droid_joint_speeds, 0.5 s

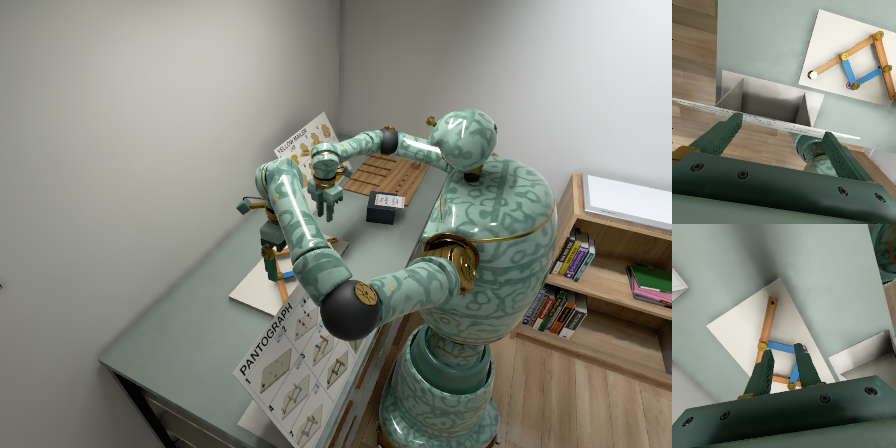R joints 101 12 -82 86 -131 121 141, 498 -7 199, 0 1 -100, -95 30 0, 29. L joints 152 64 -117 108 163 -129 89, 417 343 345, 0 0 -100, 0 -100 0, 110. Torso joints 277. Base. Camera 62 849 937, 33 -71 -63, -90 -43 1

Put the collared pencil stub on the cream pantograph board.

[0.39, 0.53, 0.04, 0.19, 0.15, 0.36, -0.05, 0.73, 0.00, 0.00, 0.00, 0.00, 0.00, 0.00, 0.00, 0.00, 0.000, 0.000, 0.000, 0.000]
